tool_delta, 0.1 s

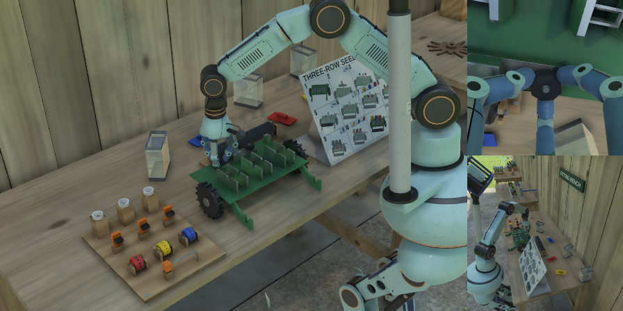R -79 962 1458, 0 100 0, -94 0 -34, 25, tips 0 -20 146, 19 10 146, -17 10 146. Base. Camera 1054, -2 55 84, 100 4 0

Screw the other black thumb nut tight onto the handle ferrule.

R500500500500500500484t500514493i480489489m518490489 B500500500
